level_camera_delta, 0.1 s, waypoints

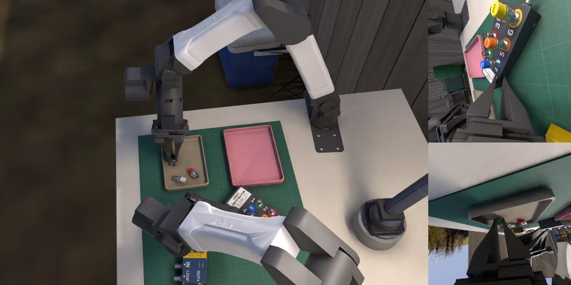R -99 880 560, 1 74 -67, 100 0 1, 13. L 41 865 406, 36 63 69, -29 77 -56, 15. Camera 1719, 0 83 56, 100 0 0

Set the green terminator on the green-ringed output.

R504484500504514482490 L500500500500500500499
